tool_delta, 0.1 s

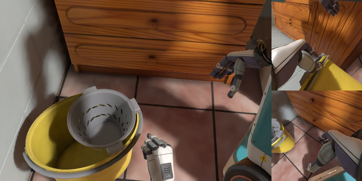R 250 676 530, -44 80 -41, -20 35 91, 93, tips 15 -10 122, 21 103 119, 4 105 123, -13 105 119, -28 101 98. L 32 770 385, -48 41 78, -19 82 -55, 6, tips 15 -30 122, 15 -65 123, 6 -36 87, -9 -31 79, -19 -32 71. Camera 1017, -1 80 60, 100 1 0

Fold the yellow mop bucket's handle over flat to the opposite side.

R500500500500500500500t500500500 L505511516500508504502t500502500i499498500m500500499r500500499l500500500
